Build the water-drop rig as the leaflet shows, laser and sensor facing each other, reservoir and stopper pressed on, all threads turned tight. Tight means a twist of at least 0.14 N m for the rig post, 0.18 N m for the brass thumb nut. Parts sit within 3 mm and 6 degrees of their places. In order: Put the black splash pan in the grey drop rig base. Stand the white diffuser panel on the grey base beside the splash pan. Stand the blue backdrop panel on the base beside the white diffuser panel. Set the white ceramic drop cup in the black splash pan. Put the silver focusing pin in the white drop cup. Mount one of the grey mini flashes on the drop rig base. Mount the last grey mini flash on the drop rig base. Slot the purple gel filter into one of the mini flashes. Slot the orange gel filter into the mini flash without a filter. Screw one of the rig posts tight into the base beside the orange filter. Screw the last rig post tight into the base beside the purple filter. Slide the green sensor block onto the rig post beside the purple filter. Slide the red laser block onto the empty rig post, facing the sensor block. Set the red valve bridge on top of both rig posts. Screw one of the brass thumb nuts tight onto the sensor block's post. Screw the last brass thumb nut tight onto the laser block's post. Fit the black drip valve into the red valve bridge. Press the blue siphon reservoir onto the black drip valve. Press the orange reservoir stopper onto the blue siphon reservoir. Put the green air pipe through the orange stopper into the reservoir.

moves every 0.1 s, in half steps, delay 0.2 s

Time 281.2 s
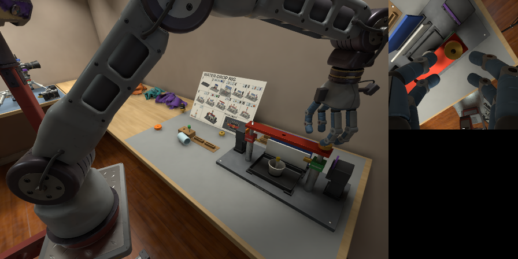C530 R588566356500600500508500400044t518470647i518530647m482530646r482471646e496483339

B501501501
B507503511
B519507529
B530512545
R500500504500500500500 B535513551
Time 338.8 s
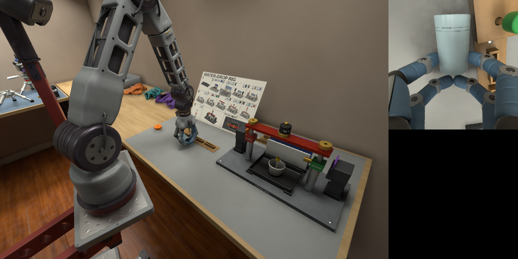C530 R486620432500600500583500555036t518475646i518527647m482507641r482492641e463471398

R512502481
Rt500511497i500483495
Rt500504499i500494499
Rt500499500i500501500m500501500r500499500
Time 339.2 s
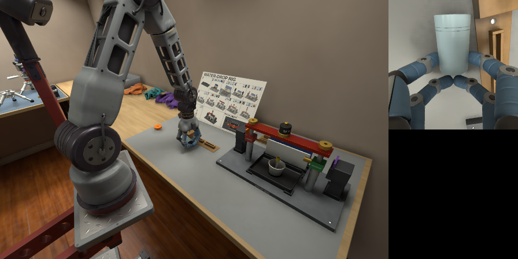C530 R489620427500600500583500555036t519475646i518527647m482507641r482492641e465471396

hold
Rt500499500m500502500r500498500
Rt500499500i500501500
Rt500497500i500502500m500504501r500497501
Rt500493500i500507500m500512503r500488503
Rt500490500i500509500m500521504r500479504
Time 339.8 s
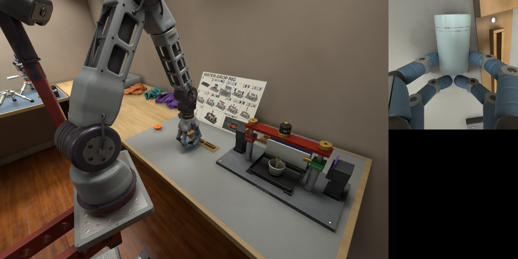C530 R489620427500600500583500555041t519472647i518529647m482509641r482490641e465471396

Rt500491500i500509500m500523504r500477504
Rt500495500i500505500m500518503r500483503
Rt500499500i500502500r500490501
Rt500501500i500499500m500505501
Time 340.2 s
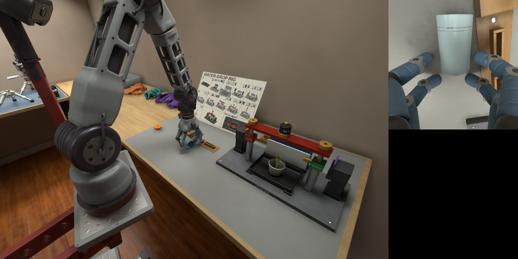C530 R489620427500600500583500555060t519462647i518538647m482531646r482468646e465471396

hold
hold
Rm500501500
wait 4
R493498514
R486496529
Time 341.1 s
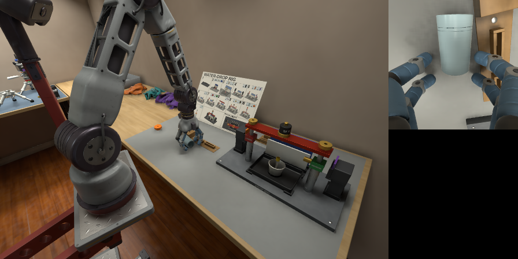C530 R489620427500600500583500555059t519463647i518538647m482537647r482464646e465471396

R483496534
R486496529t500502500i500498500m500498500r500501501
R491500518t500505500i500495500m500494500r500505501
R497504505t500509500i500491500m500491500r500508501
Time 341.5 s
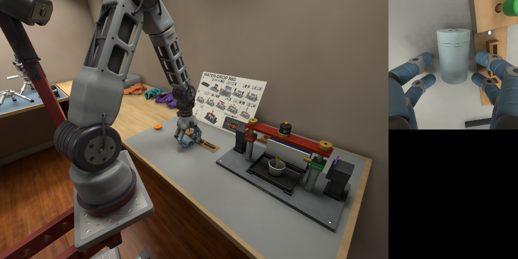C530 R486619433500600500583500555059t519463647i518538647m482537647r482464646e463471399

R500506500t500511500i500489500m500489500r500511500
Rt500511500i500488500m500488500r500512500
Rt500505500i500493500m500494500r500506500
Rt500506498i500491497m500490497r500509497
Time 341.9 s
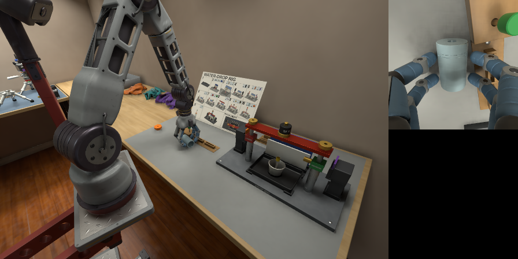C530 R486620434500600500583500555040t519473647i518529647m482528647r482472647e463472400

Rt500519493i500473489m500472488r500527489
R500500500t500530486i500458478m500457477r500543477
Rt500534483i500454474m500454473r500547473
Ri500455475m500455474r500546474
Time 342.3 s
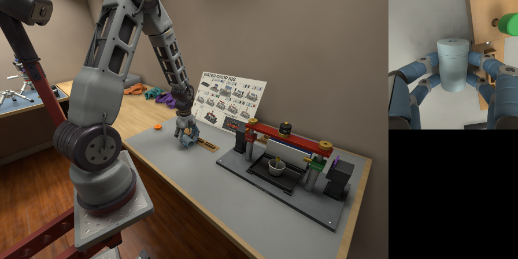C530 R486620434500600500583500555035t519475647i518526646m482525647r482474647e463472400

R500494500
R503470499t500532484r500545475
R510440498496500500500
R530410495486504497500
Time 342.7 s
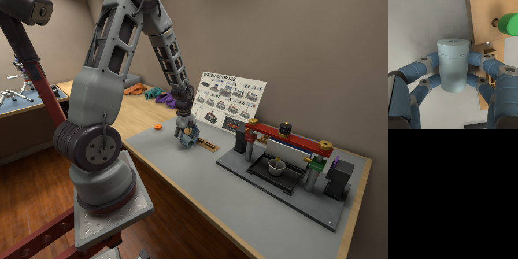C530 R486619434500600500583500555034t519476646i518526646m482525646r482475646e462470398

R554396491474506494500
R580400484463508488500
R598414479454508484500
R606422475451510482500
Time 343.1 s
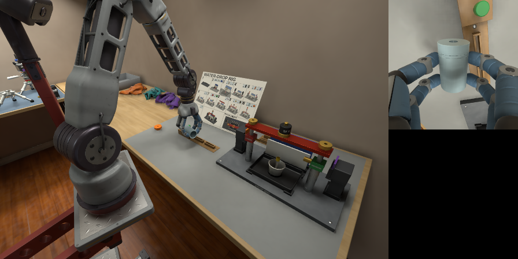C530 R494600432503599488585504553034t519476646i518526646m482525646r482475646e458465390

R607426469449510481500
R606428462449510481500
R603432455449508481500
R600432447452508480500
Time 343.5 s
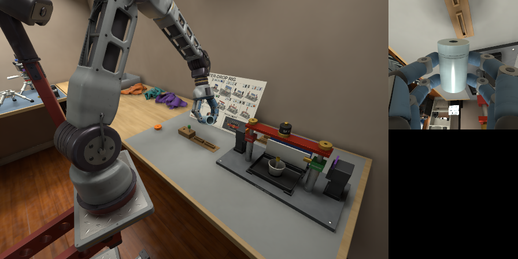C530 R516583425512588455589510544034t519476646i518526646m482525646r482475646e464470395

R598434444452506480500
R596434438453506479500
R594438433453506479500
R591436425453504479500
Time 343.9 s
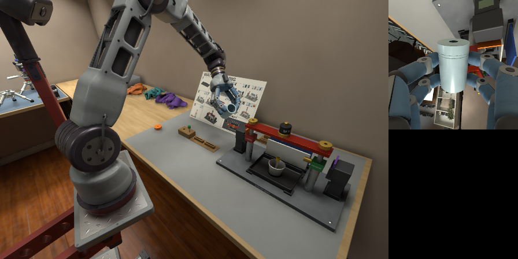C530 R537568414519566427593512536034t519476646i518526646m482525646r482475646e473476399

R587438420454504479500
R581438418455502478500
R580446412455502478500
R576470411456500480500
